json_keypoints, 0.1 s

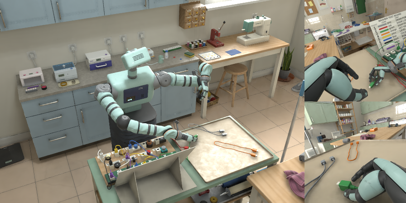R 544 242 21, -32 77 -55, 92 39 0, 12, tips 13 23 104, 13 57 105, 5 37 62. L 430 334 242, 0 -51 -86, -100 0 0, 16, tips 13 -19 105, 12 -59 105, 5 -36 62. Base. Camera 1845 -609 1320, -77 33 -55, 41 91 -2
{"right": {"points": [583.0, 149.6, 86.2, 529.6, 236.2, 20.7, 558.7, 248.4, 20.7], "thumb": [12.8, 22.7, 104.4], "index": [13.1, 56.9, 105.1], "middle": [5.0, 36.6, 62.4]}, "left": {"points": [429.4, 394.8, 345.7, 411.8, 334.0, 242.2, 447.6, 334.1, 242.3], "thumb": [12.7, -19.4, 104.7], "index": [12.5, -59.4, 105.4], "middle": [5.1, -36.2, 62.0]}, "base": [0.0, 0.0, 0.000]}

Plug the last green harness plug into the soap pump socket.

{"right": {"points": [580.8, 154.2, 82.7, 527.3, 240.6, 17.0, 556.9, 253.0, 17.0], "thumb": [12.8, 21.7, 104.3], "index": [12.9, 57.1, 105.0], "middle": [4.5, 36.8, 62.3]}, "left": {"points": [429.3, 394.3, 346.3, 411.7, 333.3, 242.9, 447.7, 333.3, 242.9], "thumb": [12.8, -19.3, 104.7], "index": [12.4, -59.1, 105.6], "middle": [4.9, -36.5, 62.1]}, "base": [0.0, -0.1, 0.000]}
